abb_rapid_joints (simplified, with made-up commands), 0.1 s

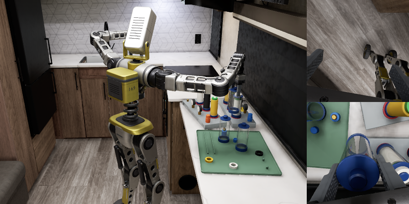R joints 88 70 -71 90 -91 108 -133, 433 -424 243, 0 0 -100, 47 88 0, 58. L joints -7 115 17 107 117 -91 22, 359 395 295, 0 0 -100, 0 -100 0, 110. Torso joints 483. Base. Camera -1020 -1314 862, 62 69 -38, 74 -67 -1
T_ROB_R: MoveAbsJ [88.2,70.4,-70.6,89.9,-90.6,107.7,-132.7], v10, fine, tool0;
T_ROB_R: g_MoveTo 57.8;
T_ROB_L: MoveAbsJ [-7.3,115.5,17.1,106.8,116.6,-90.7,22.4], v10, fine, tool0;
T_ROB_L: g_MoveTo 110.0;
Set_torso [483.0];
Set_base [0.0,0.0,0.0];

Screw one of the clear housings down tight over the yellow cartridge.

T_ROB_R: MoveAbsJ [90.9,66.1,-69.4,89.1,-89.9,111.4,-138.4], v300, fine, tool0;
T_ROB_R: g_MoveTo 49.8;
T_ROB_L: MoveAbsJ [-7.2,115.4,17.0,106.8,116.6,-90.8,22.4], v10, fine, tool0;
